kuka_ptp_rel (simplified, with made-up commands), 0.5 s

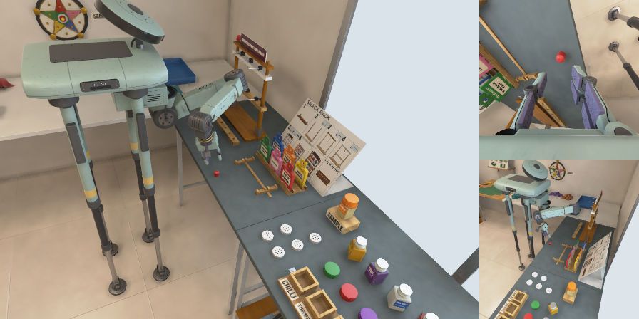R joints 1 110 74 140 69 106 -31, 375 -242 918, 32 18 -93, -89 39 -23, 44. Torso joints 615. Base. Camera -60 -1222 1772, 39 68 -62, 90 -44 9

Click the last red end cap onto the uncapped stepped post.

PTP_REL {A1 5.21, A2 1.58, A3 6.52, A4 -0.26, A5 2.93, A6 -0.66, A7 16.48}
